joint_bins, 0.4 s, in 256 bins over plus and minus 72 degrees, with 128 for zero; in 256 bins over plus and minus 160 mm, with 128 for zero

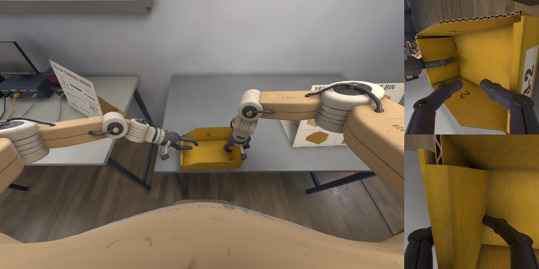R joints 76 12 -105 81 -72 -17 67, 383 -158 833, 7 -7 -100, -5 100 -7, 27, tips 0 -20 144, 0 23 146. L joints 59 35 -92 92 -28 5 45, 377 43 888, 8 -77 -63, 3 63 -77, 26, tips 0 21 146, 0 -21 147. Torso joints 578. Base. Head 0 57. Camera 84 0 1435, 54 0 -84, 0 -100 0

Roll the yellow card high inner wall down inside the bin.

125 146 133 139 143 131 115 17 128 133 126 128 121 125 128 128 128 128 128 128 128 79 128 128 128 128 128 128 128 128 128 128 128 128
